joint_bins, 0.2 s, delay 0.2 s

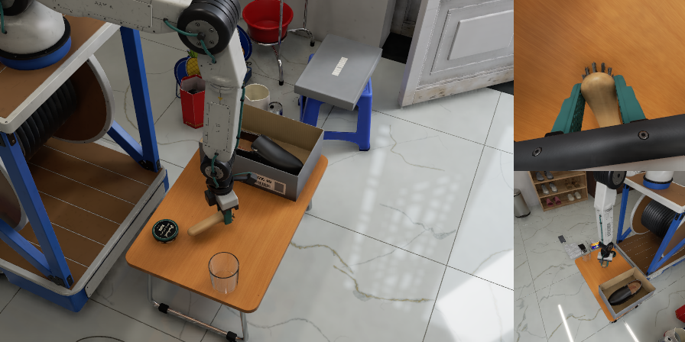R joints -11 89 96 0 -8 -40, 670 57 331, 4 1 -100, 78 -63 3, 36. Camera 1188 -876 1749, -27 60 -76, 91 42 1

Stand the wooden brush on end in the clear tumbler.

134 123 142 128 97 139 1
